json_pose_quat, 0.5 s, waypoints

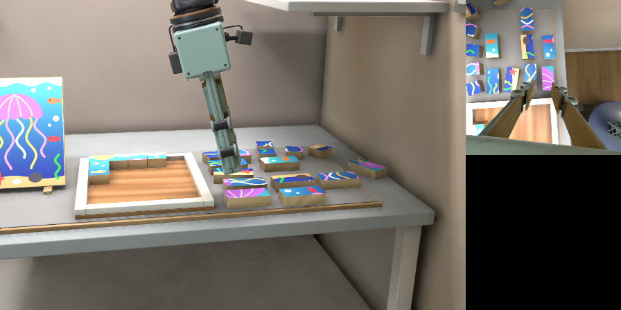R 673 -454 839, -5 -24 -97, -98 18 1, 44. Base. Camera -298 -250 1164, 93 -20 -31, -20 -98 2
{"arm": {"position": [0.673, -0.454, 0.839], "rotation": [0.096, 0.635, -0.763, 0.076], "gripper": 0.044}, "base": [0.000, 0.000, 0.000]}

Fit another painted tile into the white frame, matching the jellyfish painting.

{"arm": {"position": [0.653, -0.486, 0.811], "rotation": [0.062, 0.705, -0.704, 0.063]}}
